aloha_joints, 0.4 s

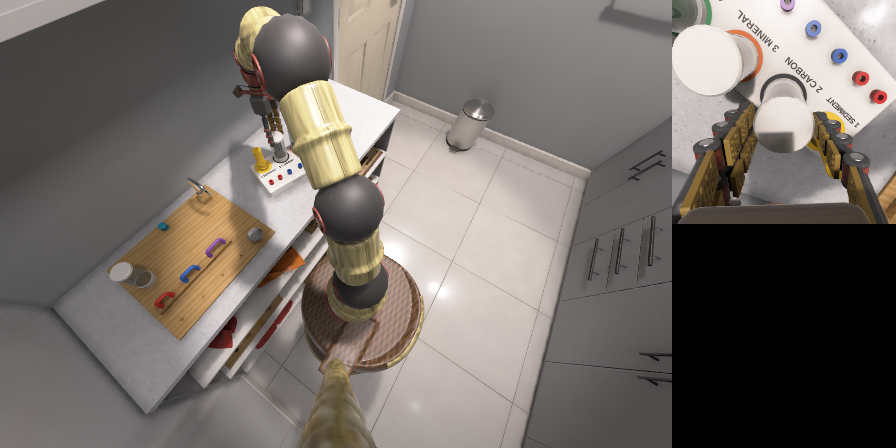R joints 29 20 23 75 0 62 125, 592 -316 154, -2 0 -100, -44 90 1, 57. Torso joints 174. Base. Camera 12 136 795, 25 -38 -89, -83 -55 0
[0.512, 0.353, 0.409, 1.315, -0.005, 1.076, 2.177, 0.43, 0.174, 0.000, 0.000, 0.000]

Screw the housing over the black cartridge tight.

[0.514, 0.345, 0.414, 1.323, -0.005, 1.056, 2.307, 0.38, 0.174, 0.000, 0.000, 0.000]
